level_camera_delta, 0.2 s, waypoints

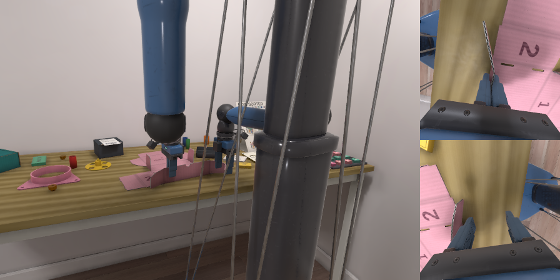R 67 360 933, 0 100 0, 53 0 -85, 64. L -139 374 897, -2 100 3, -53 -3 85, 7. Base. Camera 1194, 1 25 97, 100 -3 0

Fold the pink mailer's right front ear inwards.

R500500499500501500500 L500500499500500500493 B501499500
